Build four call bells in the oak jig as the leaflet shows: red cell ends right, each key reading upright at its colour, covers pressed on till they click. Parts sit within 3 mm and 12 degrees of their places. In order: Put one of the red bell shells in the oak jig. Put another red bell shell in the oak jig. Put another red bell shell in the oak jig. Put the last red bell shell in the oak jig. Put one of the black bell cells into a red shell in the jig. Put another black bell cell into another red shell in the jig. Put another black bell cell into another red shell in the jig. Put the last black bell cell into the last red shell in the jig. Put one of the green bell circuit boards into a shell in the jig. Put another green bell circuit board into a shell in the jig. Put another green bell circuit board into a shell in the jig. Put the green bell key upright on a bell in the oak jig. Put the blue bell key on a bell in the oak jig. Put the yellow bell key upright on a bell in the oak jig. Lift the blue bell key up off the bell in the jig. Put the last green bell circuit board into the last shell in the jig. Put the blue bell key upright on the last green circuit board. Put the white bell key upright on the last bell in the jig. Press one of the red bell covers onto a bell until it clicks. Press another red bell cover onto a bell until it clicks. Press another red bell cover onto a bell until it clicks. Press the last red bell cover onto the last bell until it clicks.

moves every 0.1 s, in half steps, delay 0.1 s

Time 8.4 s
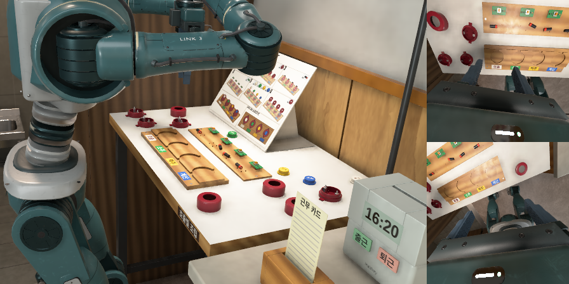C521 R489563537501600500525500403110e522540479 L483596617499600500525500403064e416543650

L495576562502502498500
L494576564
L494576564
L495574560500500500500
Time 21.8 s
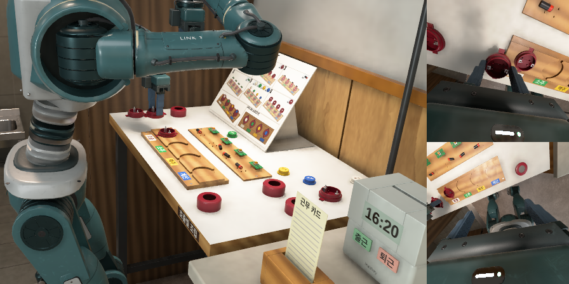C521 R489563537501600500525500403110e522540479 L462624624500600501551500414051e395545647

L552496412500508500500
L552496412500508500500
L552496412498506500500
L549506418498506500500e607516491
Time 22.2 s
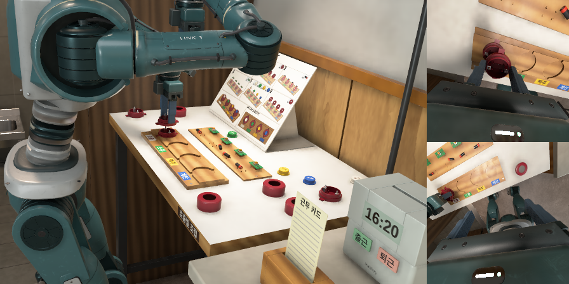C521 R489563537501600500525500403110e522540479 L474623605500600501546500411051e417550650

L544516428500506498500e600520483
L528530454e563520485
L510540483
L500532498
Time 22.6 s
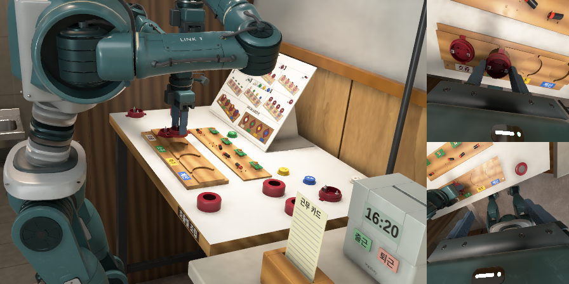C521 R489563537501600500525500403110e522540479 L482627590500600501543500410051e437555647

L498516500
hold
hold
hold
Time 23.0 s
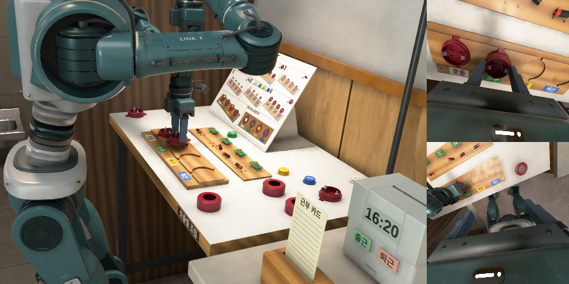C521 R489563537501600500525500403110e522540479 L483631589501600500543500410051e438557647

hold
hold
L500512502
L500522502
L500522500
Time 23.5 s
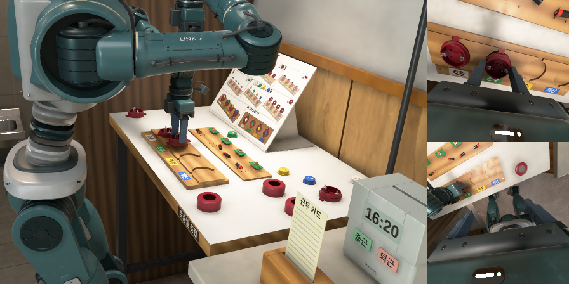C521 R489563537501600500525500403110e522540479 L483633590501600500543500410051e438557647

L500516500
L500510500
L500506500
hold
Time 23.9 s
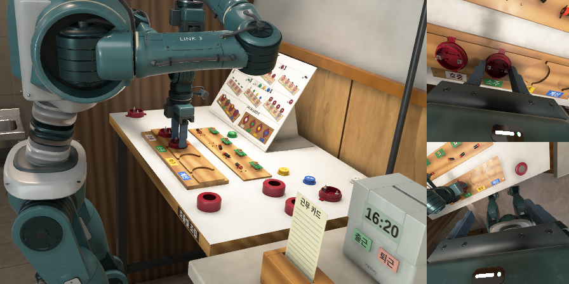C521 R489562537501600500525500403110e522540479 L483636590501600500543500410051e438559646

hold
L500504500500500500514
L500504500500500500508
hold
hold
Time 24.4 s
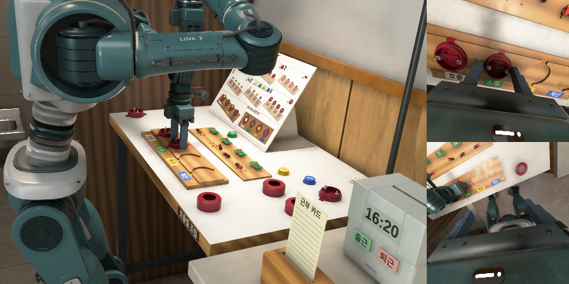C521 R489563537501600500525500403110e522540479 L483636590501600500543500410059e438559646

L500488500
L500470500
L500450500
L500434500
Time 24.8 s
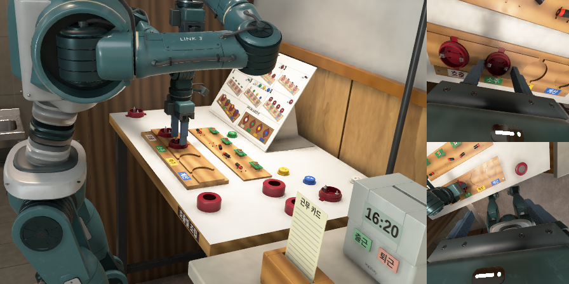C521 R489563537501600500525500403110e522540479 L483632590501600500543500410059e438558647

L500436500
L500448500
L500466500
L500482500
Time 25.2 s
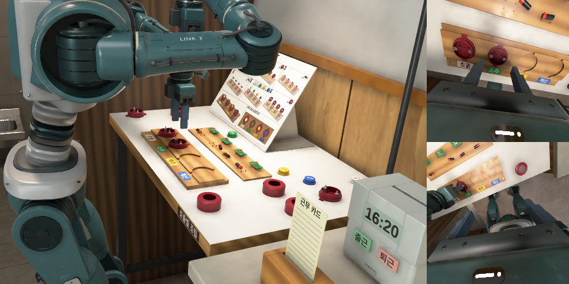C521 R489563537501600500525500403110e522540479 L482619590501600500543500410059e436553648

hold
hold
hold
B500500503
L500500500 B502498513
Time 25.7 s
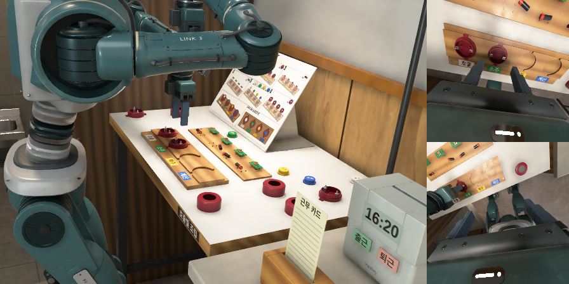C521 R489563537501600500525500403110e522540479 L482618590501600500543500410059e436552648

B504497528
B507495543
B509494555
B511493564
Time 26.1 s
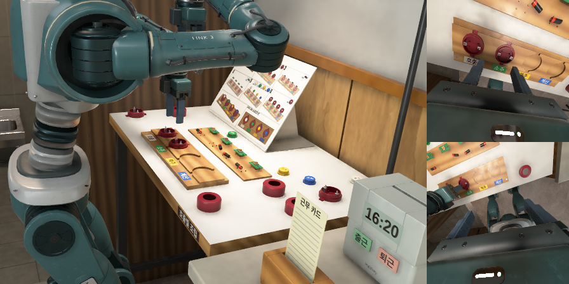C521 R489563543501600500534500406110e527540486 L477618595501600500551500414059e427552648

B512493569
B512493573
B512493572
B511493569
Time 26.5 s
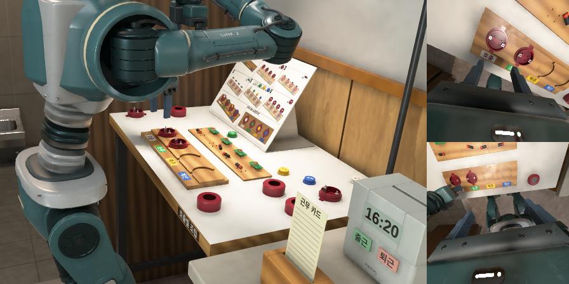C521 R487563556500600500553500415110e536540507 L465618604501600500568500427059e405552645

B510493562
B509494553
B507495541
B504497527
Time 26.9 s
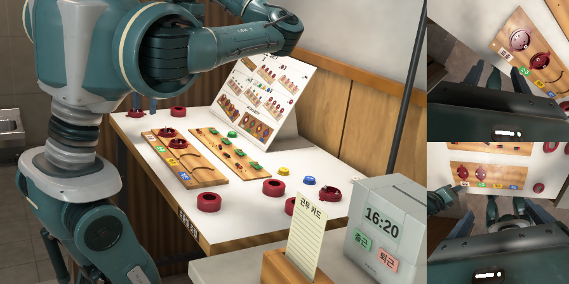C521 R484563565500600500568500426110e540540528 L453618609501600501580500440059e386552639

B502499512
hold
hold
hold
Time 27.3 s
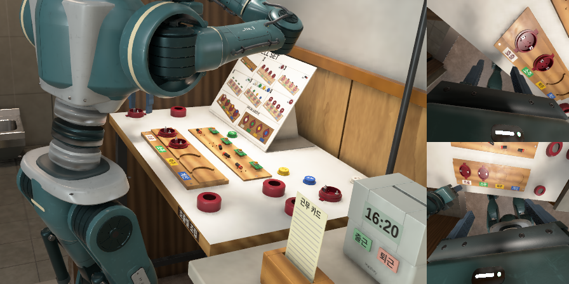C521 R483563567500600501570500429110e541540533 L451618609501600501582500443059e381552636

hold
R521514492500500500460e522494474
R546530484500502500460e543480444
R568544476500502500460e557476417
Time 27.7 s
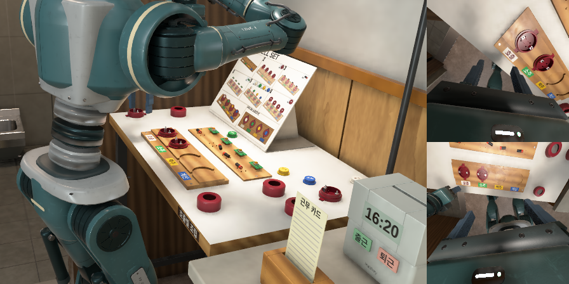C521 R486565566501600501570500429104e543539531 L451618610501600501582500443059e381552636

R579552471500502500465e556480405
R583556469500502500500e551490400
R585556469500504500500
R587554469
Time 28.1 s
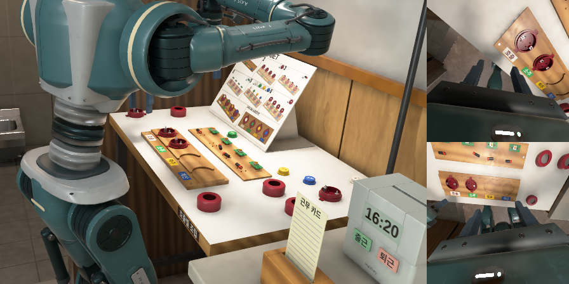C521 R503576560500600501569500427068e554536512 L451618609501600501582500443059e381552636

R587556469498502500500
R585556469500504500500
R585556469
R585556469
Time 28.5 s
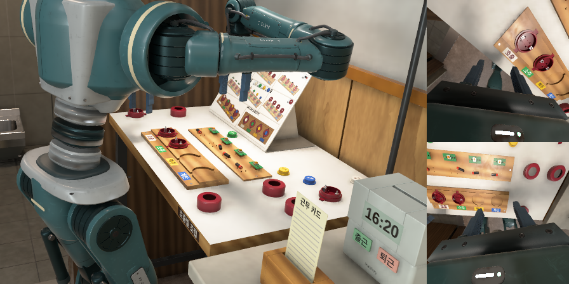C521 R522588553500600501567500426064e560544493 L451618610501600501582500443059e381552636

R585556471500502500500
R587556469498504500500
R585556469500504498500
R585556469500504498500
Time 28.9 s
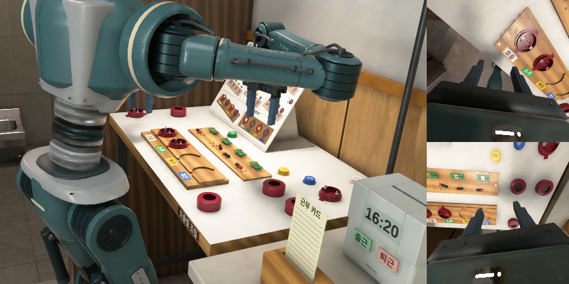C521 R538599547500600500566500425064e561550476 L451618609501600501582500443059e381552636

R585556469
R587558469500502500500
R585556471500504500500
R585556471
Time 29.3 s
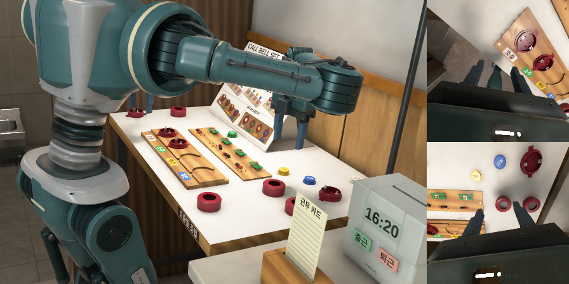C521 R559613539500600500564500423064e559554466 L451618609501600501582500443059e381552636

R585556471500502498500
R585556469500502498500
R581552471
R566542478502502500500
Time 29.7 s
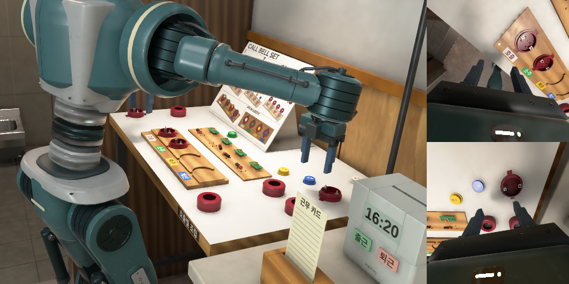C521 R575624533500600499563499422064e558556462 L451618609501600501582500443059e381552636

R550530484
R529516490
R512506497
hold
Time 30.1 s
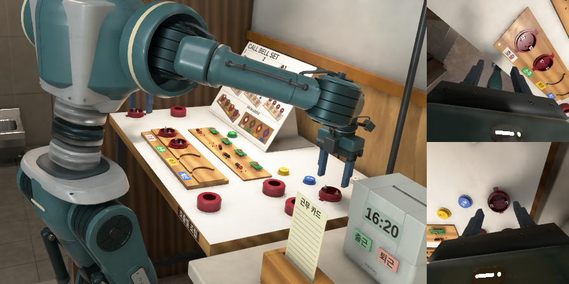C521 R587631529500600500562500422064e558558462 L451618609501600501582500443059e381552636

R500500500
hold
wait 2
R498516498
R498530496
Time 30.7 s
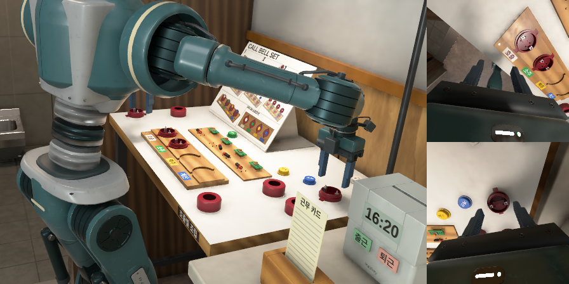C521 R587631529500600500562500422064e558559462 L451618609501600501582500443059e381552636

R498534498
R498528500500500498500
R498520500
R500512500500500500479
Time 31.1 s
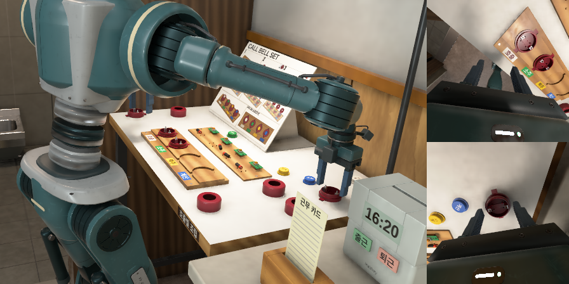C521 R586637528501600500563499422064e557561463 L451618609501600501582500443059e381552636

R502508500
hold
R500502500
hold
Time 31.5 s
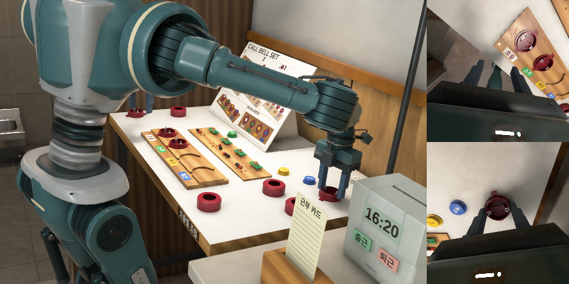C521 R587639528501600500563499422051e557562463 L451618609501600501582500443059e381552636

hold
R500502500500500500492
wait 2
R496476500
R488454501500502500500
R457450508500504500500
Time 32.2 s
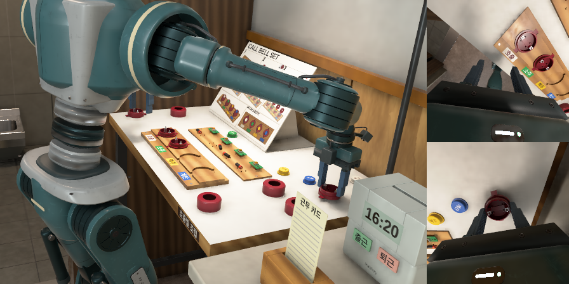C521 R586637528501600500563499422051e557561463 L451618609501600501582500443059e381552636

R422466517500508500500
R406482520500510500500
R398490521500510502500
R396496521500508502500e503500512
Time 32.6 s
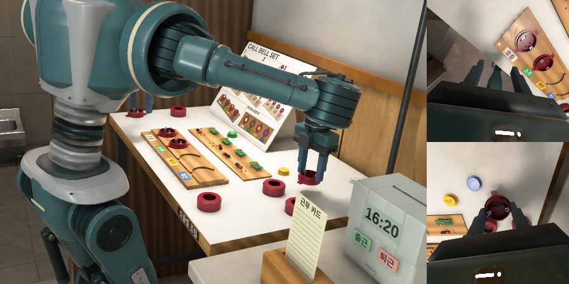C521 R569629532502600500557499418051e557559460 L451618609501600501582500443059e381552636

R396498521500508500500
R398496521500510500500
R396496521500510502500
R398496521500510502500
